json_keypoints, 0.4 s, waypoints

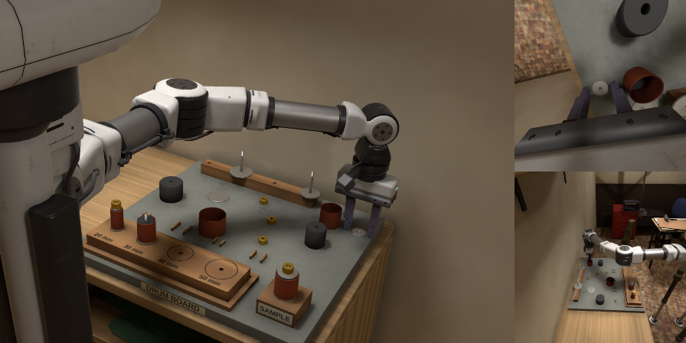R 819 -255 838, 0 0 -100, 1 100 0, 38. Base. Camera -163 -486 1455, 80 38 -46, 46 -89 7
{"arm": {"points": [818.8, -254.5, 957.6, 818.3, -283.9, 837.7, 818.9, -225.8, 837.5]}, "base": [0.0, 0.0, 0.000]}

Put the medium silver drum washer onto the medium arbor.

{"arm": {"points": [818.3, -254.4, 955.8, 818.0, -275.8, 835.9, 818.4, -233.8, 835.8]}, "base": [-0.2, -0.1, 0.000]}
